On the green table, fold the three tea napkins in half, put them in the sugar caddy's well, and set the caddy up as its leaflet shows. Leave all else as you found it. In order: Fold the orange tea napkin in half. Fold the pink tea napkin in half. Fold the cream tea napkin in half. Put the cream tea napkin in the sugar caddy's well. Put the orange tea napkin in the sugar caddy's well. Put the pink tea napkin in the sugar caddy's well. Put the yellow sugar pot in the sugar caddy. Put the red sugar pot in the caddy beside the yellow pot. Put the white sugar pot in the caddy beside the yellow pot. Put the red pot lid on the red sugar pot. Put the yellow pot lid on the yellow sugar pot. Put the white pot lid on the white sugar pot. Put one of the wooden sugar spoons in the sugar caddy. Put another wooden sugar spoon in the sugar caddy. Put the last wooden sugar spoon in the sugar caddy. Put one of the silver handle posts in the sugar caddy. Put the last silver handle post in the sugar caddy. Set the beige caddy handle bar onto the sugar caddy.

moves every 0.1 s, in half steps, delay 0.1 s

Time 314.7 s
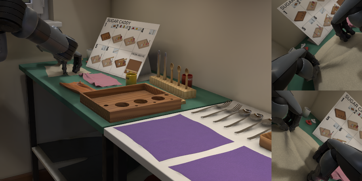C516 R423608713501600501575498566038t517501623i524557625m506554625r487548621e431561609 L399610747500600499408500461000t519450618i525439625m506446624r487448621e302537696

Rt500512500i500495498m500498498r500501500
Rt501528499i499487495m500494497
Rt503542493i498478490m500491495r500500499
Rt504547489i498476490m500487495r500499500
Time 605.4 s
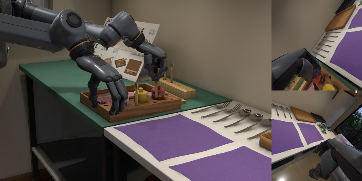C516 R484572473502600499588498452055t516511624i527582625m506583625r484583621e376512454 L519579567506599510401507488000t517460623i524449624m506445624r486457556e437544633

hold
hold
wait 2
L500502500502500500500
L498504500504500503500
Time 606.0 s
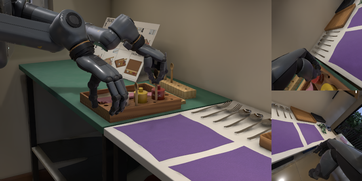C516 R484572473502600499588498452055t516511624i527582625m506583625r484583621e376512454 L519582567506599510401507488000t517460623i524449624m506445624r486457556e437545632

L496506499506500503500
L496508499506500503500
L496510499
L498510500502500500500
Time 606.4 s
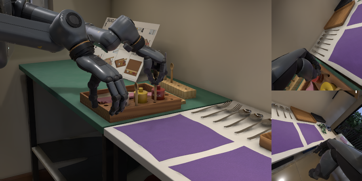C516 R484572473502600499588498452055t516511624i527582625m506583625r484583621e376512454 L519583567504599513401506488000t517460623i524449624m506445624r486457556e437544631

L500510502e499498504
L500512502i500503499m500509495
L500510500
L500510500
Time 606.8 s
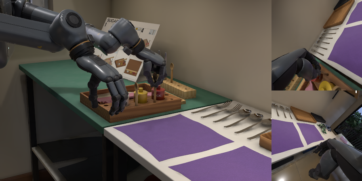C516 R484572473502600499588498452055t516511624i527582625m506583625r484583621e376512454 L519585567504599514401506488000t517460623i524449624m506445624r486457556e437544631

L500512500
L500512500t500491497i500501500m500507496
L500512500
L500510500
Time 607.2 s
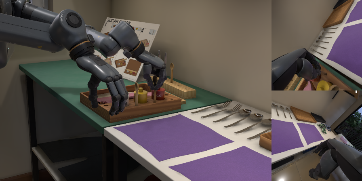C516 R484572473502600499588498452055t516511624i527582625m506583625r484583621e376512454 L519588567504599514401506488000t517460623i524448624m506445624r486457556e437546631

L500510500i500502499
L500510502
L500510502
L500510500
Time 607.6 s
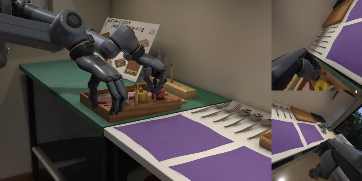C516 R484572473502600499588498452055t516511624i527582625m506583625r484583621e376512454 L519590567504599514401506488000t517461623i524448624m506444624r486457556e437547630

L500510500
L500508500
L500506500
L500500500t501488496i500503499m500508496
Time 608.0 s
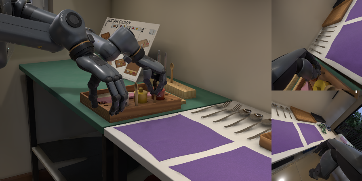C516 R484572473502600499588498452055t516511624i527582625m506583625r484583621e376512454 L519592567504599514401506488000t517461623i524448624m506444624r486457556e436547630

hold
hold
Lt501489496
hold
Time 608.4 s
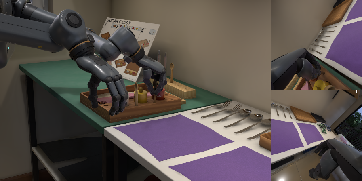C516 R484572473502600499588498452055t516511624i527582625m506583625r484583621e376512454 L519592567504599514401506488000t517460623i524448624m506444624r486457556e436547630

hold
Lt500494498i500501500m500505498
Lt500499500i500501500m500501500
Lt500501500i500499500m500499500
Lt500501500i500498500m500498500
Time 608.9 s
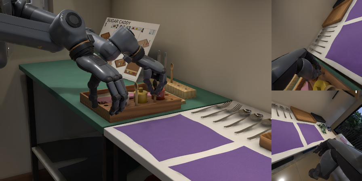C516 R484572473502600499588498452055t516511624i527582625m506583625r484583621e376512454 L519592567504599514401506488000t517461623i524448624m506444624r486457556e436547630

Lt500502500i500497500m500498500
Li500497500
Lm500499499
hold
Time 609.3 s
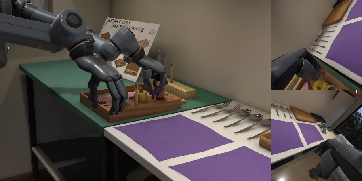C516 R484572473502600499588498452055t516511624i527582625m506583625r484583621e376512454 L519592567504599514401506488004t517464623i524445624m506441624r486457556e436547630

L498498500t500503500i500495500m500496500r500501501
L498494500t500504500i501494501m500497501r500501505
L500486500t500505500i501493501m500496501r500503506
L500476500t500505500i501494500m500497500r500502507
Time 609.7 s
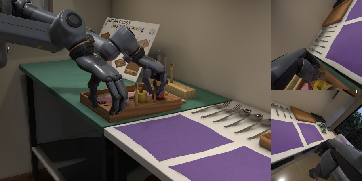C516 R484572473502600499588498452055t516511624i527582625m506583625r484583621e376512454 L518591567504599514401506488012t517467623i525440624m506438624r487458559e436547630

L500462502t500505500m500497500r500501505
L500446502t500504500i500497500m500497500r500500504
L501436504t500503500i500497500m500497500
L502436511498500500500
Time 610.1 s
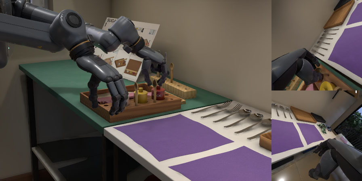C516 R484572473502600499588498452055t516511624i527582625m506583625r484583621e376512454 L519582567504599514401506488021t517472623i525435624m506434624r487460566e437544631

L507448526496500499500i500499500
L515472550492500499500
L522488569488500498500e495504560
L525496576486500499500e490506565
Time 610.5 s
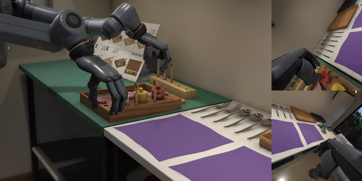C516 R484572473502600499588498452055t516511624i527582625m506583625r484583621e376512454 L520573572505599511401506488024t517473623i525433624m506433624r487460566e438542636

L523496575486500499500
L523496575486498497500
L523496575488498498500
L523496575488500498500
